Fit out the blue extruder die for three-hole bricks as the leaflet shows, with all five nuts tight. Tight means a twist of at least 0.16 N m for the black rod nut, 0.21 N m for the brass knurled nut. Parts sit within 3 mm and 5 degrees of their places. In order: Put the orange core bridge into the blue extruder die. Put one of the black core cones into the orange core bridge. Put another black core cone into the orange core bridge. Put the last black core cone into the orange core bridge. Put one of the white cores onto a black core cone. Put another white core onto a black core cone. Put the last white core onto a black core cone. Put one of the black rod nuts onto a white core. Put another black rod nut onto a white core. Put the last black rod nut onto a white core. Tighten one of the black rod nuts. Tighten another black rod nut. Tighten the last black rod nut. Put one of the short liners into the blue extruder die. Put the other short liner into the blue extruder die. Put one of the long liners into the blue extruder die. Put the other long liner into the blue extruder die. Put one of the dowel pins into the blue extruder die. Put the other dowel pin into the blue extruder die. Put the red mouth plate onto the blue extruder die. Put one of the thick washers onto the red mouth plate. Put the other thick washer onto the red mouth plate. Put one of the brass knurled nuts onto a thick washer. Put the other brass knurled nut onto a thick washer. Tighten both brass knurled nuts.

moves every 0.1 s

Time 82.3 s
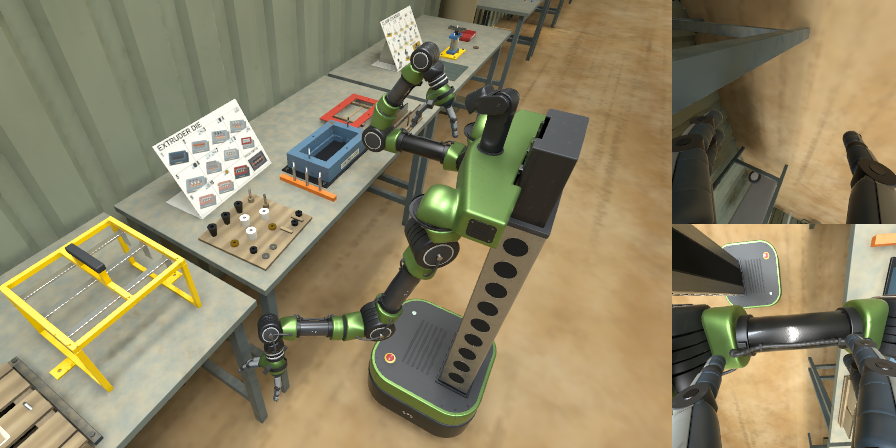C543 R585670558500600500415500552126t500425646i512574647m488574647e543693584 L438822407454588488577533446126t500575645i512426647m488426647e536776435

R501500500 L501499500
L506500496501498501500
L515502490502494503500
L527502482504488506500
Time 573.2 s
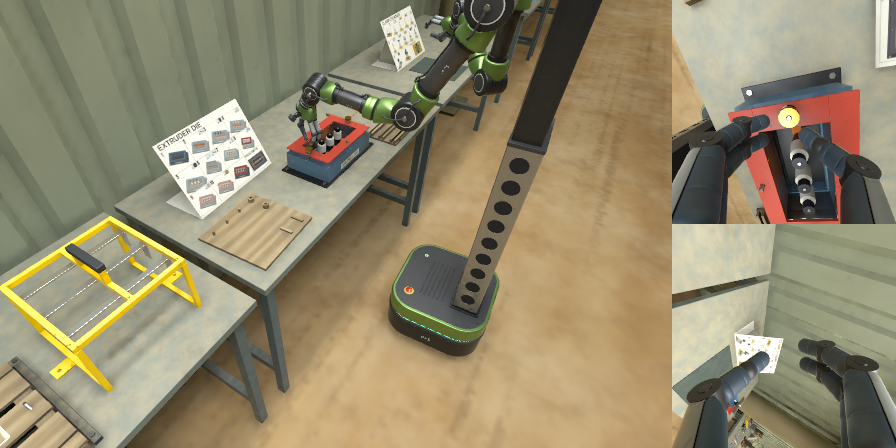C543 R610648742443534574446416497032t500475645i512524646m488524647e652660629 L476706597506600494435509575032t500525645i512476646m488476646e561650549

R444507474507468486500
R446509471507468486500t500500501
R447510469508469485500
R450511468508469485500
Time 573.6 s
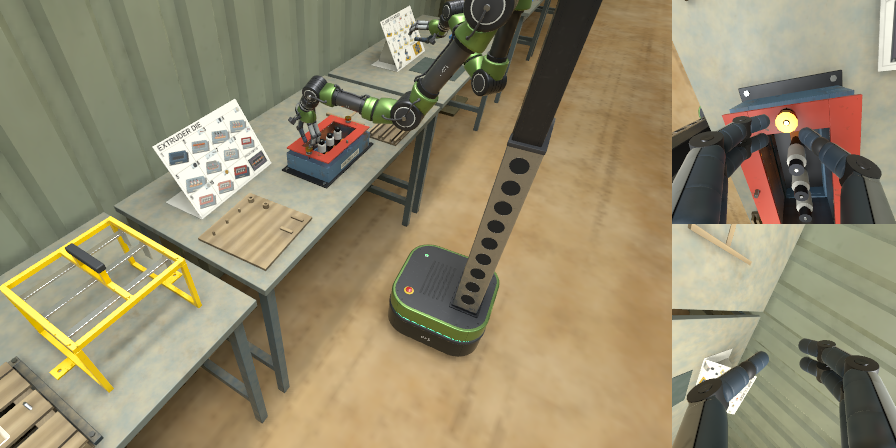C543 R591651733426541553438428469032t500475646i512524646m488524647e651660630 L476708597506600493434509574032t500525645i512476646m488476646e561650549

R452512466509469485500
R454513465509469486500
R456513464509469486500
R459513463510469485500
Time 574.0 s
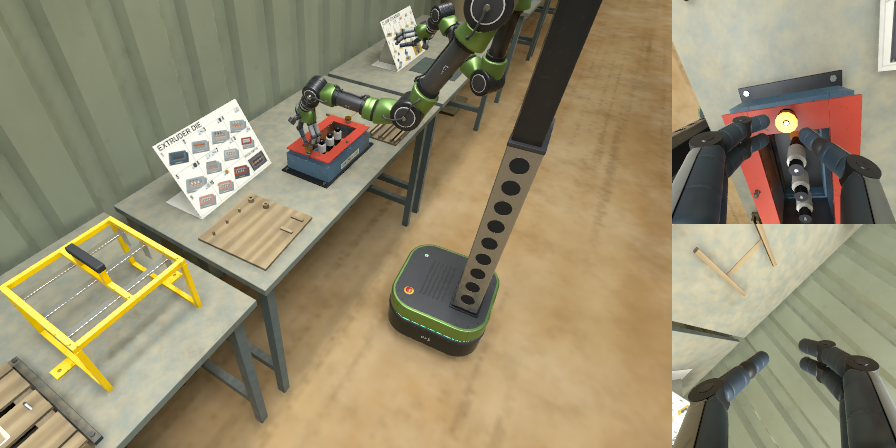C543 R574656721419551529443443440032t500475646i512524646m488524647e650660631 L475708597506600493434509575032t500525645i512476646m488476646e561650549

R461514463510469485500
R462514463510469486500
R463514463510469486500
R463514464511469486500
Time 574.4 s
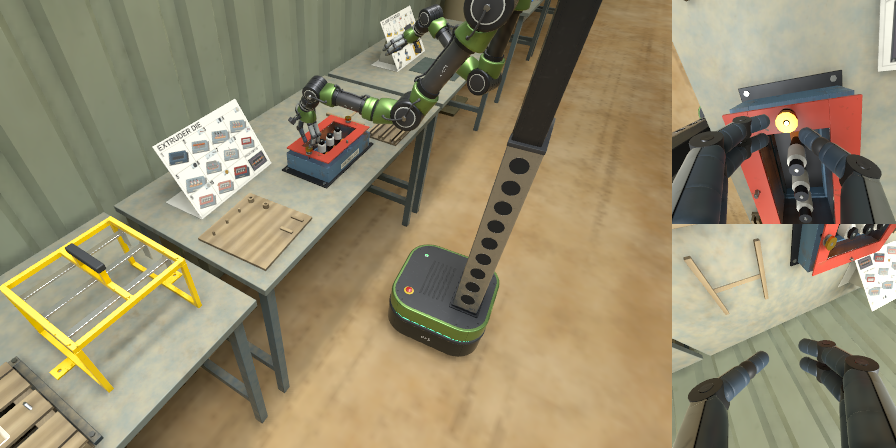C543 R560662709423563507461460417032t500475646i512524646m488524647e647660633 L476708597506600493434509575032t500525645i512476646m488476646e561650549

R463514465511469486500
R464514465511469486500
R465514466511470486500
R466514466511470487500
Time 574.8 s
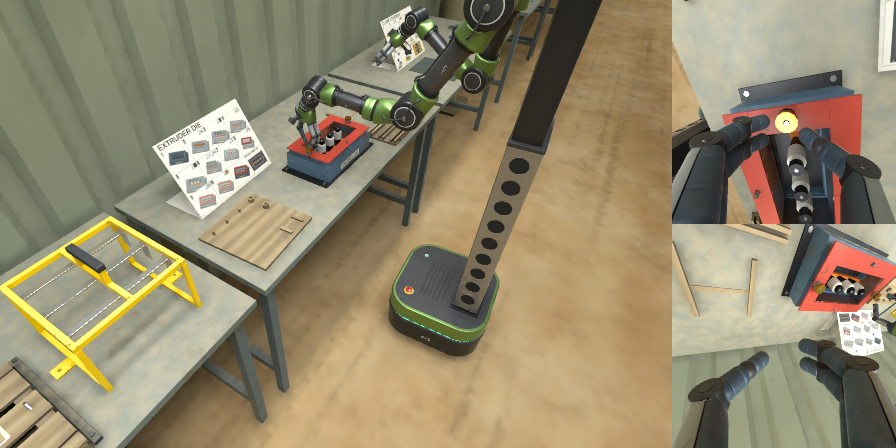C543 R548667697436576490488477404032t500475646i512524646m488524647e641659636 L475708597506600493434509575032t500525645i512476646m488476646e561650549

R467513466512470487500
R468513465512469487500
R468513465512469487500
R468514466512470487500
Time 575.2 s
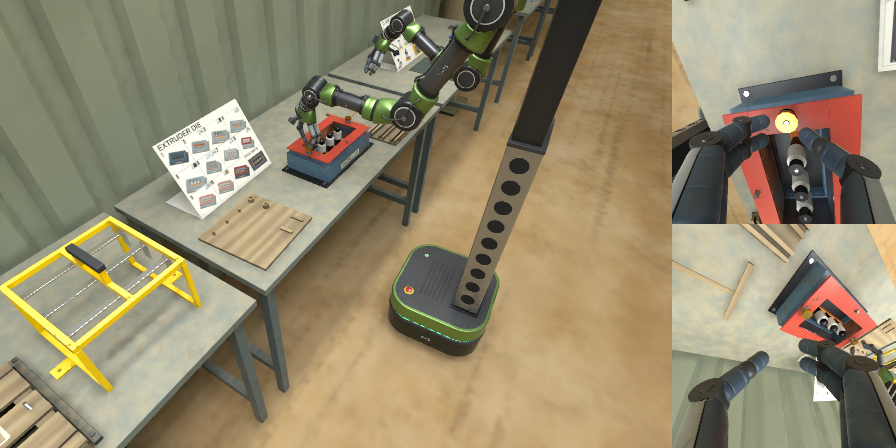C543 R537672685454587481520489403032t500475646i512524646m488524647e633658638 L476708597506600493434509575032t500525645i512476646m488476646e561650549

R469514466513470487500
R469516466513470487500
R470517465513470487500
R471520466512470487500
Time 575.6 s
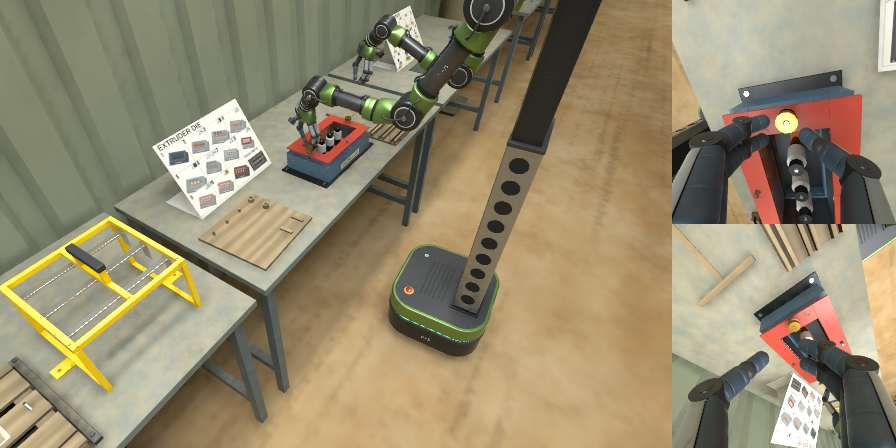C543 R526678674476595482552497415032t500475646i512524646m488524647e624655639 L475708597506600493434509575032t500525645i512476646m488476646e562650549

R472525466512470486500
R476535469512472486500
R481545472511474486500
R490551480508481488500
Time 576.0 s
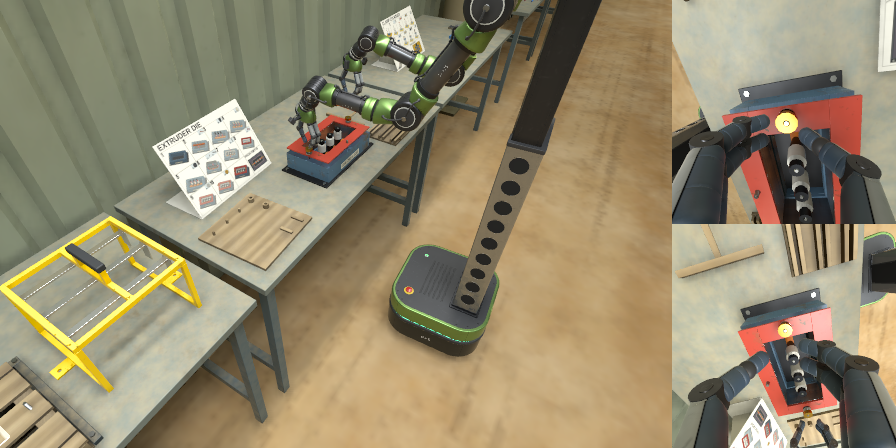C543 R517689664498600491577496436032t500475646i512524646m488524647e614652637 L475708597506600493434509575032t500525645i512476646m488476646e562650549

R498551488504488490500
R502545495
R503535499
R502521500
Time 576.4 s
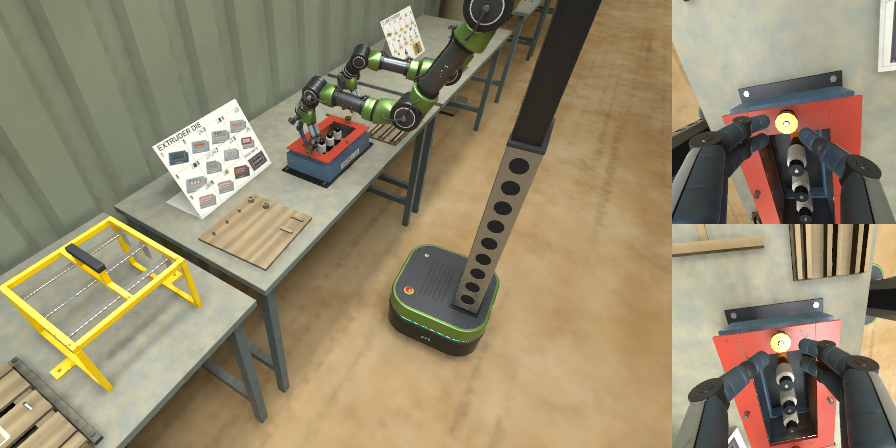C543 R517705661508600495583490444032t500475646i512524646m488524647e612650636 L475708597506600493434509575032t500525645i512476646m488476646e562650549

hold
hold
hold
hold
hold
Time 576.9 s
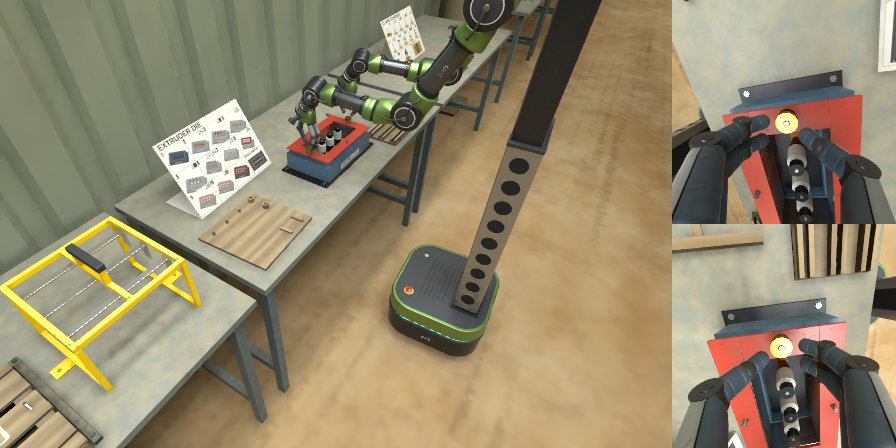C543 R517708661507600495583491444032t500475646i512524646m488524647e612651636 L475708597506600493434509575032t500525645i512476646m488476646e562650549

hold
L502499501
hold
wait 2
R500504500501496500500 L500504500500496500500
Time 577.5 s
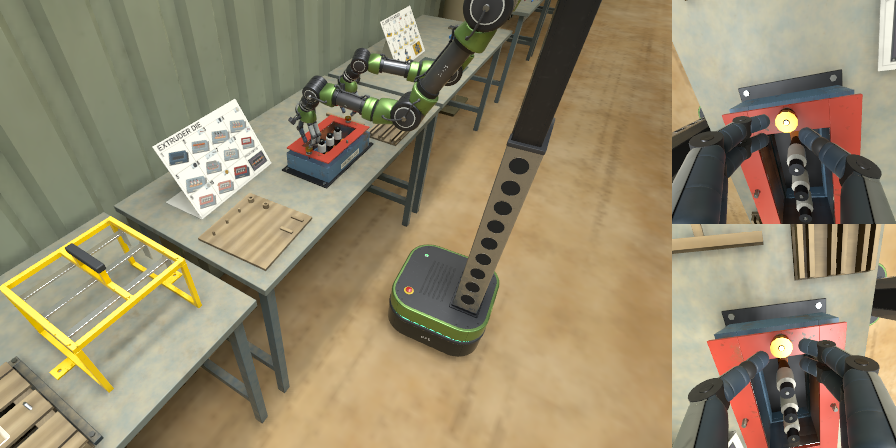C543 R517708661507600495583491444032t500475646i512524646m488524647e612651636 L476708598506600493434509575032t500525645i512476646m488476646e562650549

R499509501501492500500 L499509500500492500500
R499514501500490500500 L500514500500490500500
R499515500500489501500 L500515501500489501500
R500513500500490501500 L501513500500490501500
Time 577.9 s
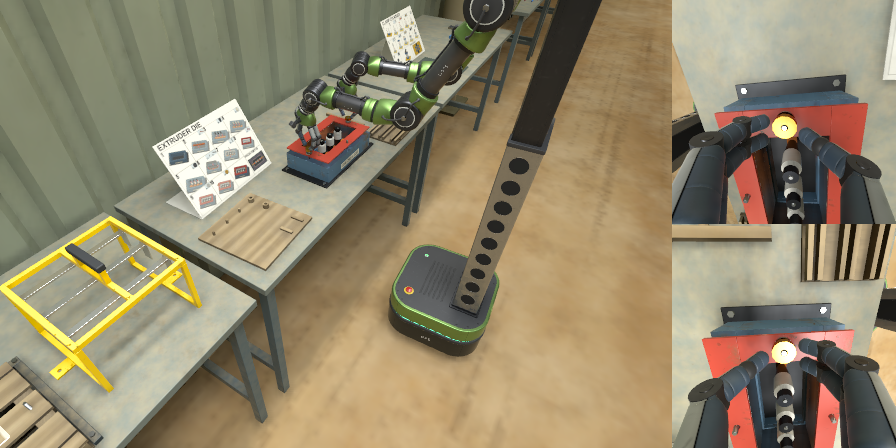C543 R516712662508600496588491453032t500475646i512524646m488524647e612650636 L475712598507600494427509568032t500525645i512476646m488476646e562650549

R501510499500492500500 L501510500500492501500
R502506500500495500500
L501502499500498500500
hold
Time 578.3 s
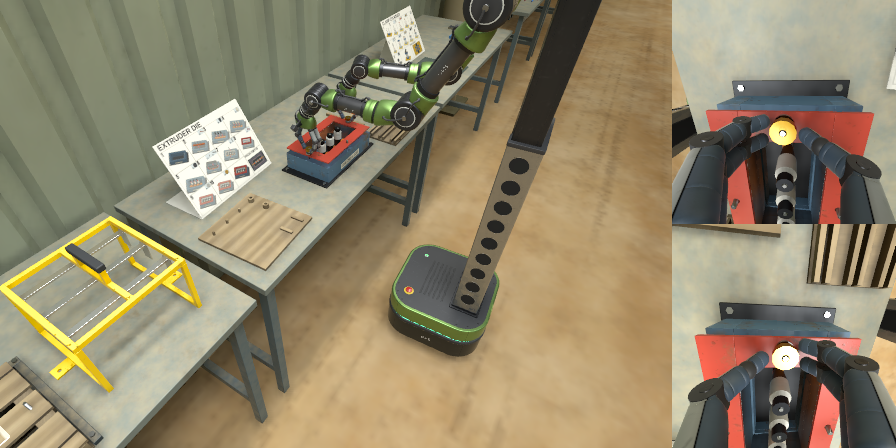C543 R516715662508600497591491459032t500475646i512524646m488524647e612650636 L475715598507600494422509562032t500525645i512476646m488476646e562650550

hold
R501499499 L501499500
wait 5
R501499499500502500500t500506500i500496501m500494500 L501499500500501500500t500496500i500504500m500504500
R501499499500503500500 L501499500500503500500
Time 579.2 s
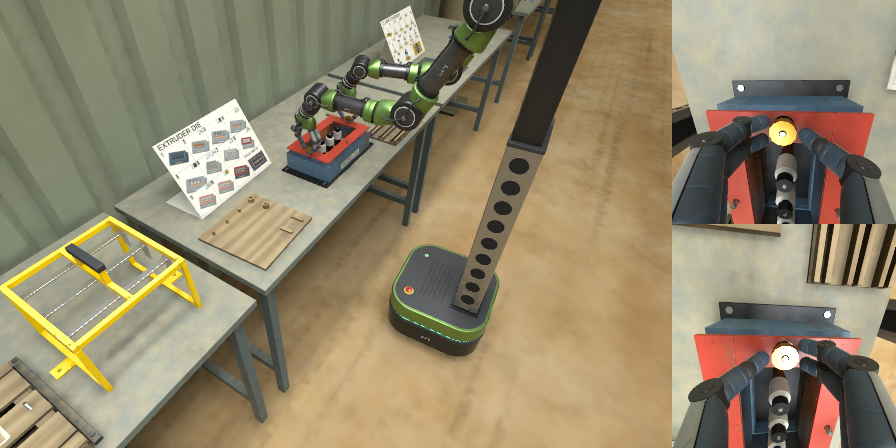C543 R516715661508600497591491459030t500476646i512524647m488523647e612650636 L475715598507600494422509562030t500524645i512477646m488477646e562650550

R501499499500504500500t500506500i500495500m500494500 L501499500500504500500i500504500m500504500
R501499500500506500500t500501500i500494500m500495500 L501499499500507500500t500496500i500504500m500504500
R502499500500517500500t500504499i500497499m500497499 L502499500500517500500t500501500i500504500m500504500
R502500500500532500500t500508497i500495498m500495498 L502499500500531500500i500499500m500504500
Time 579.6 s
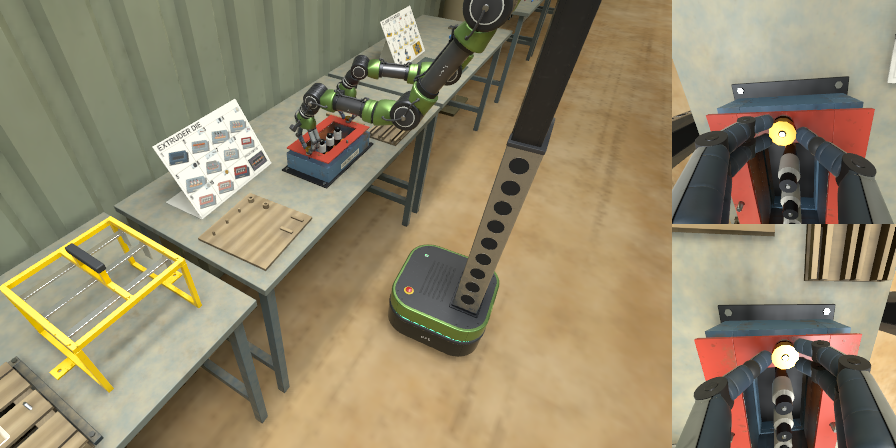C543 R516714661508600496587491451023t500479646i512519647m488518647e612650636 L475715598507600494428509569024t500521645i512480647m488481646e561650550

R502500500500548500500t500512496i500494498m500493497 L503500500500548500500t500496499i500503499m500502499
R502500501500560500500i500494498 L502500500500560500500t500490497i500507498m500505498
R503499501501567500500t500513495m500493497 L502499500501567500500t500487496i500510497m500507497
R503499500501570500500t500514495i500492497m500492497 L502499500501570500500m500507497
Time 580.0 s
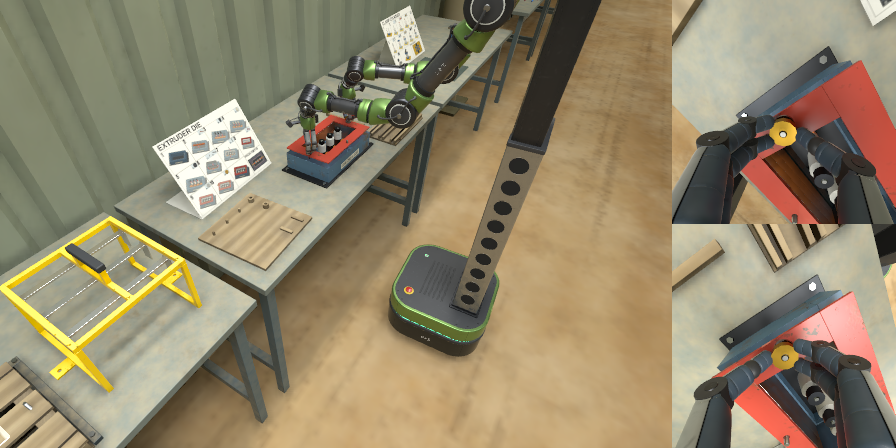C543 R516715661504600491542490410021t500480646i512519647m488517646e607648635 L475715598502599490482510598020t500520645i512482646m488483646e556648550

R503499500501571500500 L502499500501571499500t500488496i500509497m500508497
R504499499501572499500m500491497 L502498500501571499500t500489496
R503499499501571499500 L502498500501571499500
R503499499500571499500 L502498499501571499500
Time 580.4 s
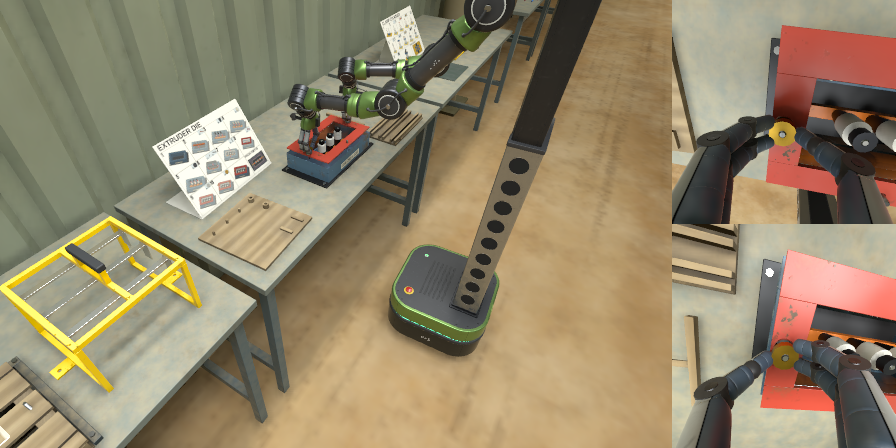C543 R516715662496600491463491408020t500480645i512518646m488517646e596641636 L476715598494600492559510580019t500519644i512482646m488483646e547641553

R503499498500571499500 L502498499500571499500
R503499498500571499500 L502498499500571499500
R503498498499571499500 L502498499499571499500
R502498498499571499500 L502498499499571499500
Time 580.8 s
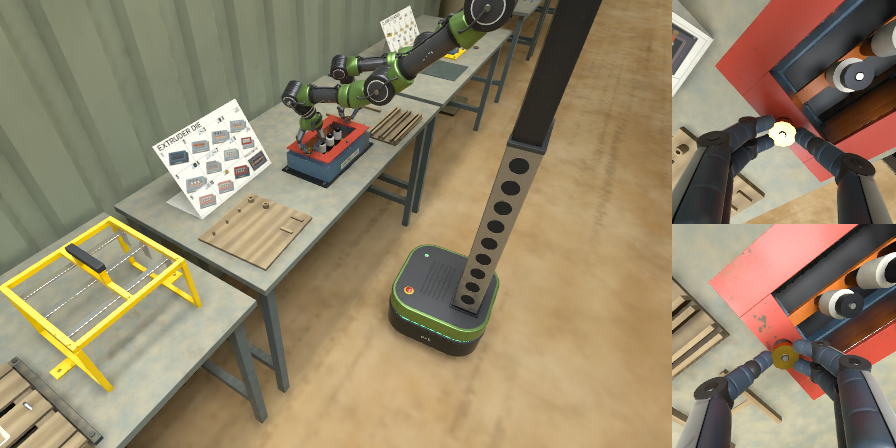C543 R517715661491600497411490455020t500480645i512518646m488517646e587632640 L476715597490600499597510521019t500519644i512482646m488483646e539632559

R502498497499571499500 L501498499499571499500
R501498497499571499500 L501498499499571500500
R501499497499571500500 L501498500499572500500
R500499498498572501500 L502498500498572500500
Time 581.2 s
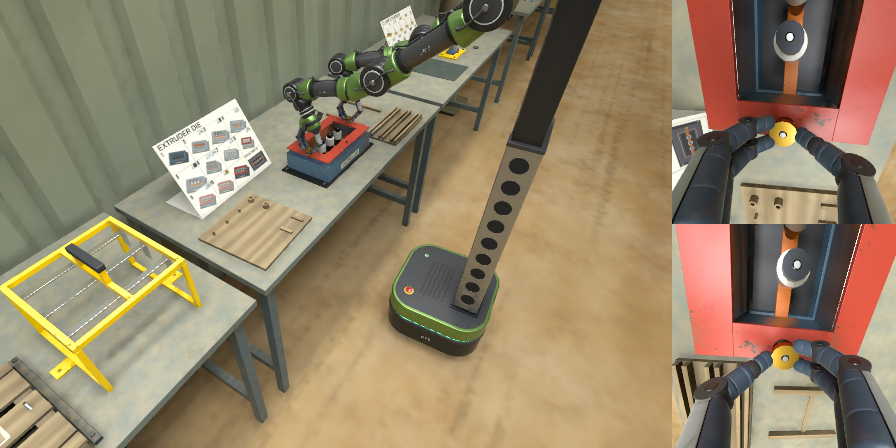C543 R517715661492600505411491544020t500480645i512518646m488517646e585629645 L475715597493599507575510435019t500519644i512482646m488484645e538628564

R500498498498572501500 L501498500498571501500
R500499498498571501500 L501498500498571501500
R499499499499571501500 L501498500499571501500
R499499499499571501500 L501498500499572501500
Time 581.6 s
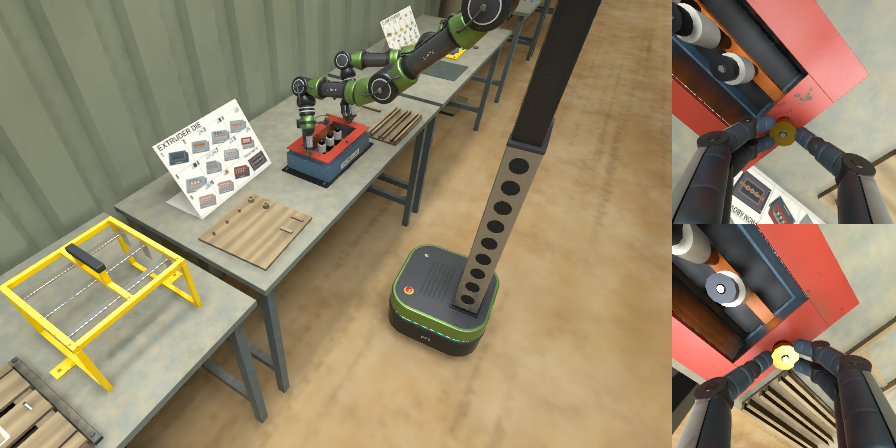C543 R517715661498600510471490595020t500480645i512518646m488517646e593636646 L475715597501599510504510401019t500520644i512482646m488484645e546636564

R499499499499572501500 L501498500499572501500
R499499500499572502500 L501499500499572502500
R500499501500571502500 L501499500499571502500
R500499501500571502500 L502499501500571502500
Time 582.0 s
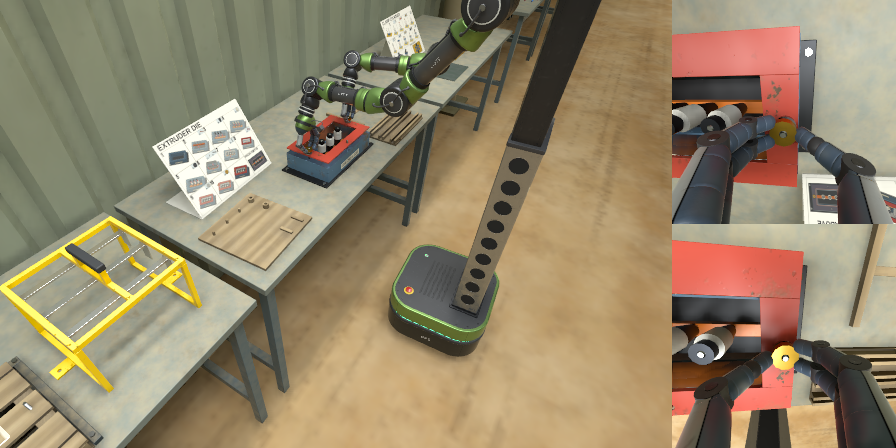C543 R516715661506599508551490585020t500480645i512519646m488517646e604645643 L475715597508599507429510430019t500520644i512482646m488484645e555644559

R500499501500571502500 L502499501500571502500
R500499501500569502500 L502498501500570502500
R501499501500562502500 L501498500500563502500
R501499501500552502500 L501498500501552502500
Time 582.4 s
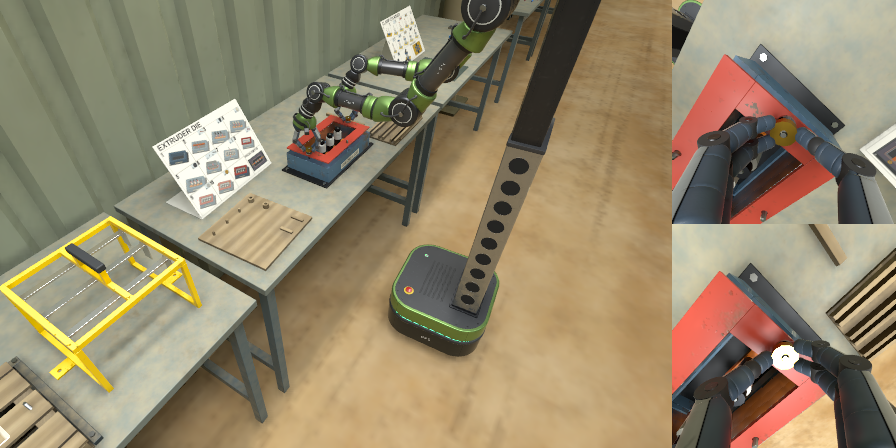C543 R516715661509600502597490523020t500480645i512519646m488517646e611650639 L475715598510599499401510502019t500520644i512483646m488484645e561649553

R501499501501534501500 L501498500501534501500
R501499501501518501500 L501498500501518501500
hold
hold
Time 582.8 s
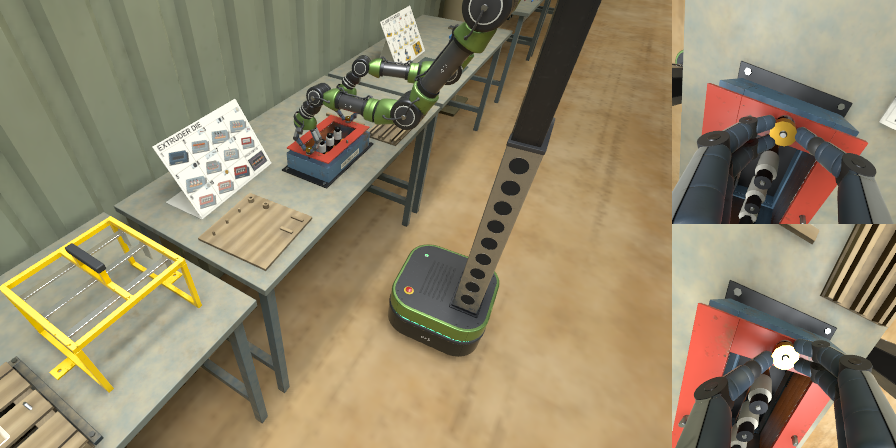C543 R516715661508600499599491493020t500481645i512519646m488517646e613651638 L475715598509600497405509531019t500520644i512483646m488484645e562650551

R502499500500500500500
hold
R502499500500499500500t500507498i500495499m500496499 L501498500500499500500t500494498i500504499m500503499
R502499500500497500500t500501500i500499500m500500501 L501498500500497500500t500501500i500501500m500501500
R502499500500490499500t500498500i500501500m500501500 L501498499500490500500t500502500i500499500m500499500
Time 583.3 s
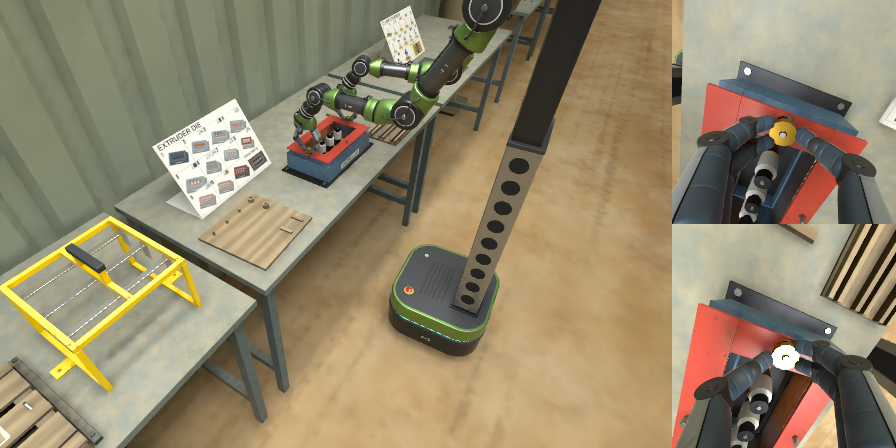C543 R516715661508600500599492493021t500480646i512519647m488518647e613651638 L475715598509600497405509531021t500520645i512482646m488483646e562650551

R502499500500478499500t500497500i500503500m500503500 L501499499500478500500t500503500i500498500m500498500
R502499499500462499500t500497499i500503499m500503499 L501499499500463500500
R501499499500447500500i500502500 L501499499500447500500
R501499499499436501500 L501499499500437501500
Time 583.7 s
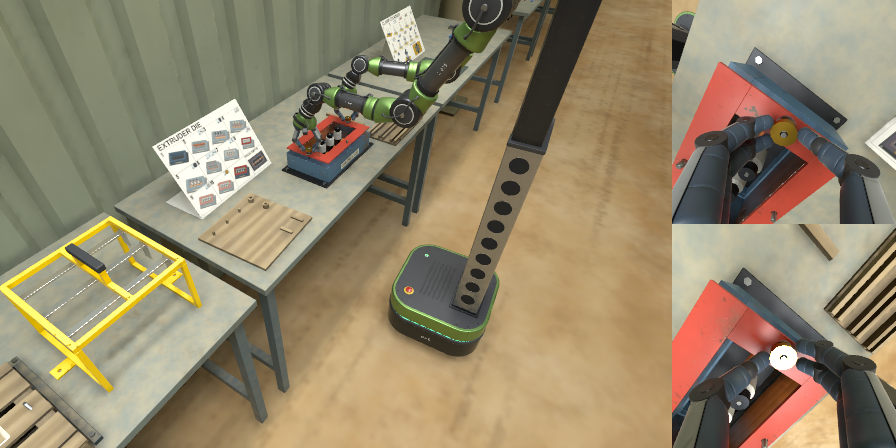C543 R517715661509599503595490530028t500476645i512522646m488521646e611649639 L475715597510600501401510495026t500524645i512480646m488481646e561649553

R501499498499431501500m500502500 L501499499499431501500t500499500
R501498499499429501500 L501499499499429501500
R501499498499428500500 L501499499499428501500t500498500
R501499498499428500500 L502499498499428500500
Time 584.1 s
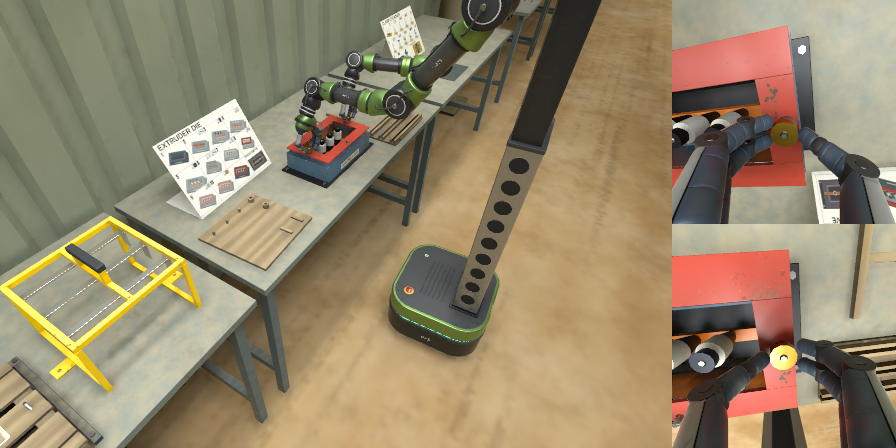C543 R517715661504599509544490589029t500476645i512522647m488522646e603645644 L475715597506600508435510424026t500523645i512480646m488481646e555644559

R502498498499429500500 L502498499499429500500
R502498499499429499500 L502498499499429500500t500498500
R503498499499429499500i500501500 L503498499499429500500
R503498499499429499500 L503498499499429499500
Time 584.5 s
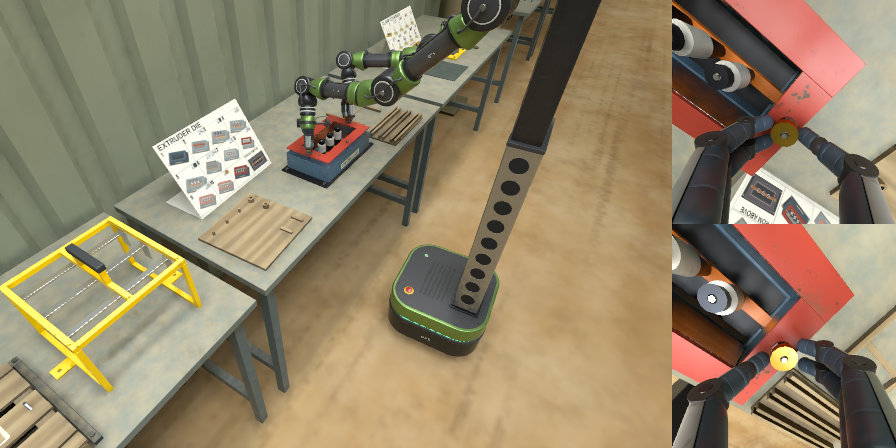C543 R516715661496600509463490593029t500476645i512523647m488522646e592636646 L475715597498600509512510401026t500523645i512480646m488481646e545635564

R503498499499429499500 L503498499500429499500t500497499
R503498500500429499500 L503497499500429499500t500497499
R503497500500428499500m500501500 L503497499500429499500
R503498500500428499500 L503497500500429499500t500497499
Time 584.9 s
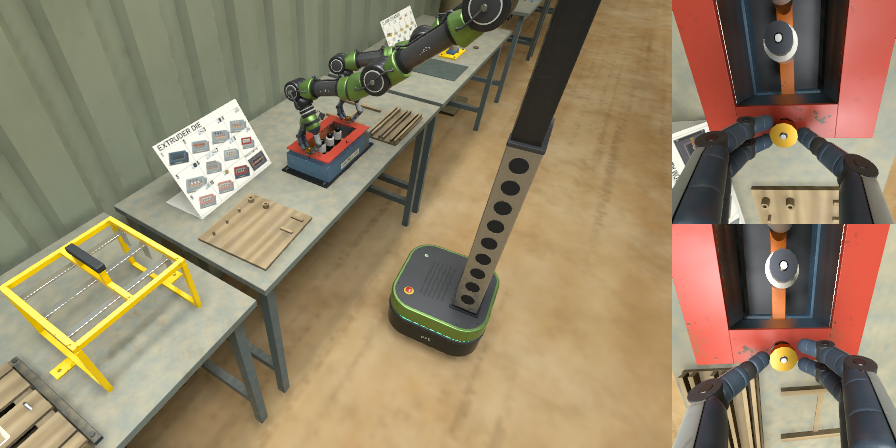C543 R516715661491600504411490545030t500476645i512523647m488522646e585629645 L475715597493600506575509434025t500522645i512480646m488481646e537628565

R503498501500429499500 L503498500500429500500
R502498501501429500500 L503498500500428500500t500497499
R502498501501429500500 L503498501501428500500
R502499501501428500500 L502498501501429500500
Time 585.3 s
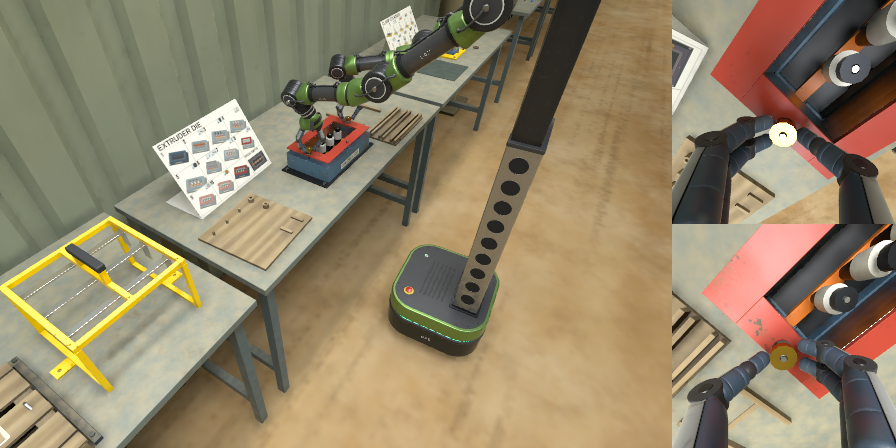C543 R517715661492600495411490455030t500476645i512523647m488523646e587633640 L476715597491600497597510521024t500522644i512480646m488481646e539632559

R502499501501428500500 L501498501501429500500
R501499501501428500500 L501499501501429499500
R501499501501429500500 L502499501501428500500m500501499
R501499500501429501500 L501499500501428500500
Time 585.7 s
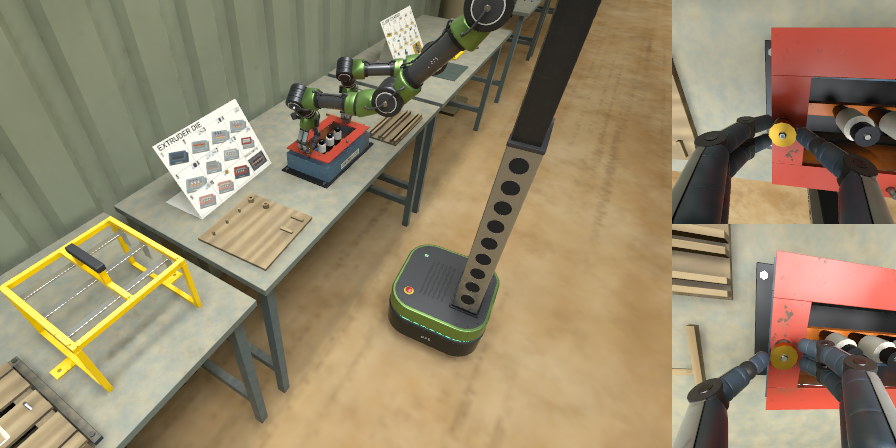C543 R516715661497600491464490407030t500476645i512523647m488523646e597642636 L475715598495600492559510580024t500521644i512480646m488480646e547641553

R501499500501429501500 L501499500501429501500
R501499500501429501500 L501499500501429501500
R500499500500429501500 L501499500501429501500
R500499500500433501500 L500499500501433501500t500499499
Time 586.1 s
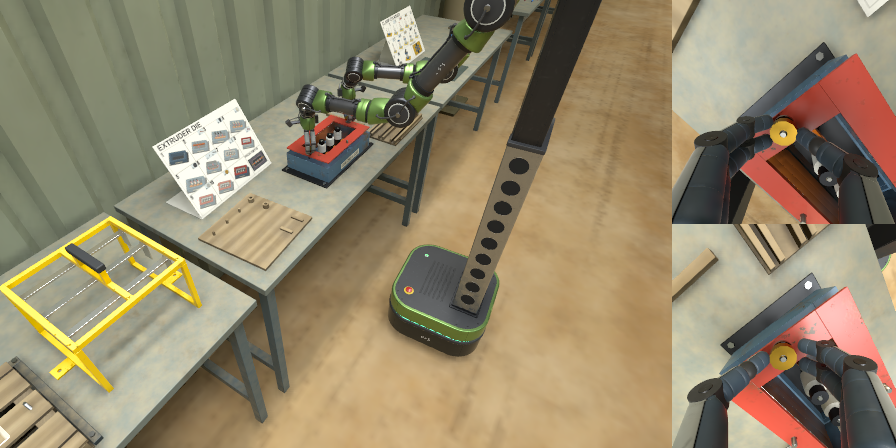C543 R517715661506599492553490416030t500476645i512523647m488523646e607648635 L476715598503600491470510595024t500521644i512480646m488481645e557648550

R499499500500441502500t500500501 L500499500501441501500
R499499500500456502500 L499499500501457501500
R500499500500475502500 L500499500500475501500t500498500
hold
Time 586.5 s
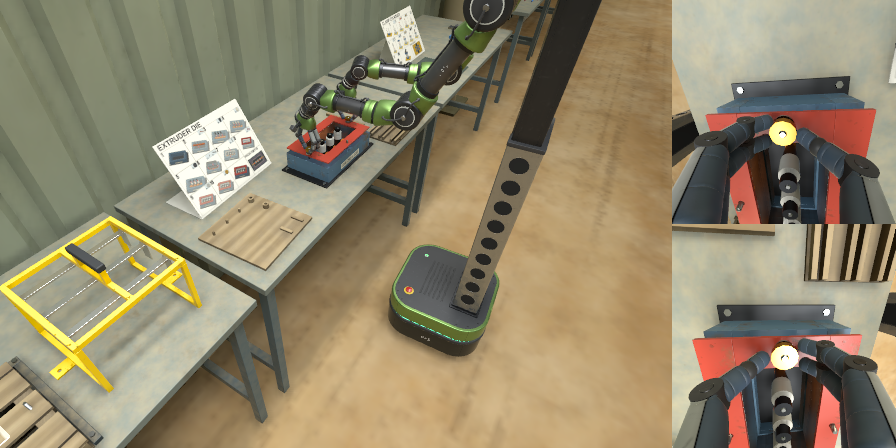C543 R516715661508600496590491457030t500476646i512523647m488523646e612650636 L475715598507600495424509565024t500521644i512480646m488480645e561650550

Lm500501500
Lt500499500
R501500500500500500500
Lm500502500
Lt500500501
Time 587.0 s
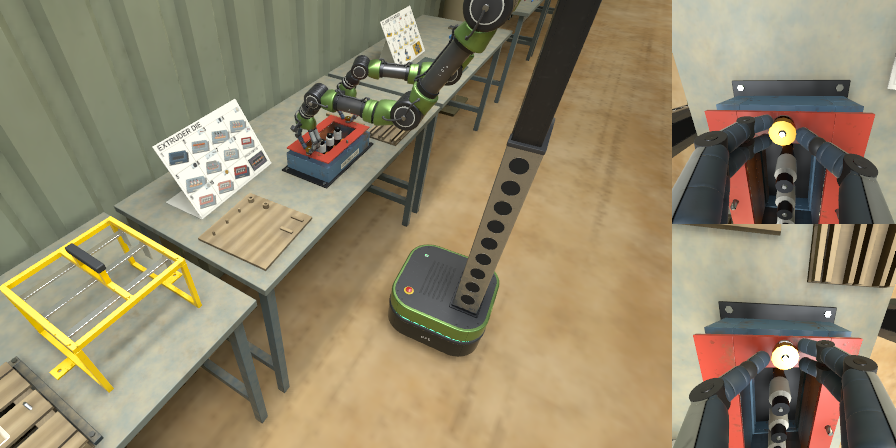C543 R516715661508600496591491459030t500476646i512523647m488523646e612651636 L475715598507600494422509562024t500521644i512480646m488480646e562650550

Rt500505500i500496500m500496500 Lt500502501i500504500m500498501
R502499500500501500500t500506500i500495500 L501499499500501500500t500503501i500505500
R502499500500503500500t500506499i500495500m500496500 L502499499500503500500i500501500
R502499500500504500500t500501499i500495500m500496500 L501499500500504500500t500497499i500502499m500502500
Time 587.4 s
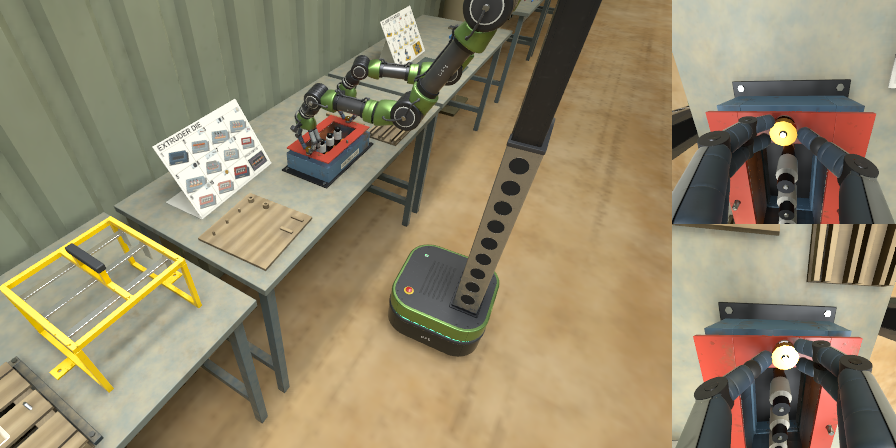C543 R516715661508600496590491457023t500480646i512519647m488520646e612650636 L475715598507600494424509564026t500523645i512481647m488479646e562650550

R501499500500507500500t500502499i500499500m500499500 L501499500500507500500t500492498i500504498m500506499
R502499500500517500500t500507498i500497499m500497499 L501499500500517500500t500488496i500508497m500509497
R502499500500531500500t500513496i500494498m500494498 L502499500500531500500t500494498i500505498m500504498
R502499500500548500500t500515495i500491497m500491497 L503499500500548500500t500493498i500506498m500504499
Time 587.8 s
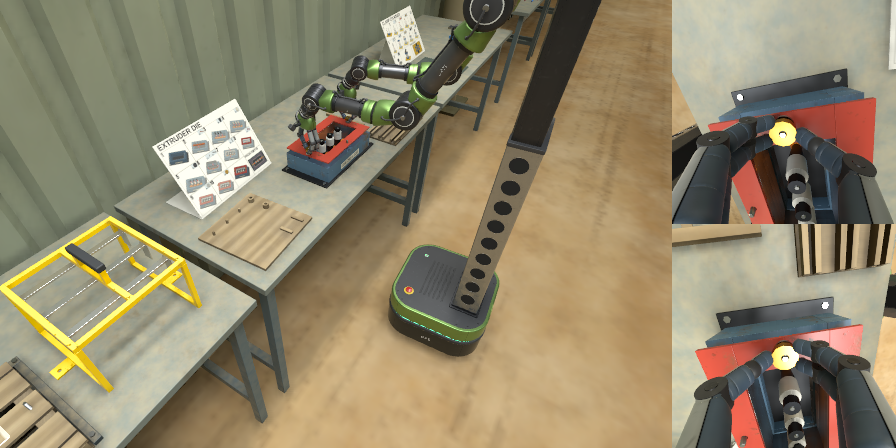C543 R516715661507600494578491438020t500481645i512518646m488519646e611650636 L475715598506600492441510580022t500520644i512482646m488481646e561650549

R503499500500560500500 L503499500501560500500
R503499500501567500500i500491497 L503499500501567500500m500505499
R503499500501570500500m500492497 L503499500501570500500t500492498i500507498
R503499499501571499500 L503499500501571500500t500491497m500506498
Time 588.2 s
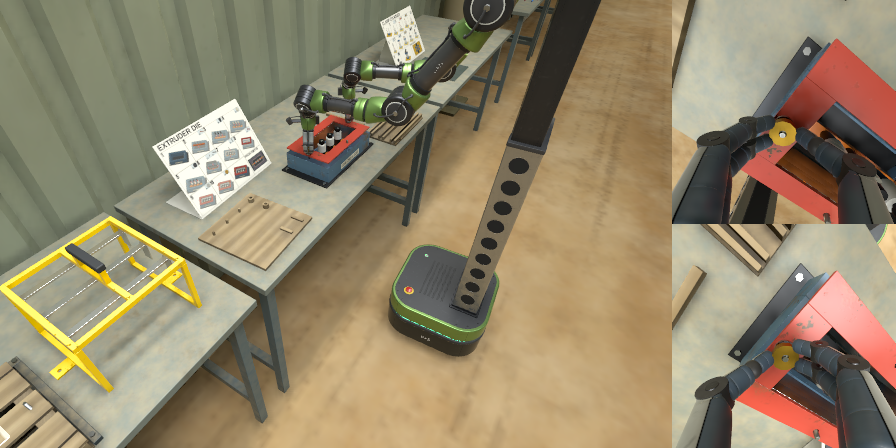C543 R516715662502600490523490403019t500481645i512517646m488518646e605647635 L475715598499600490502510599021t500520644i512482646m488481646e554646550

R503499499501572499500 L503499500501571499500t500490497i500509498m500507498
R503499499501572499500 L502499500501571499500t500489496i500509497m500508497
R503499499501571499500 L502499499500571499500i500510497
R503499498500571499500 L502499499500571499500
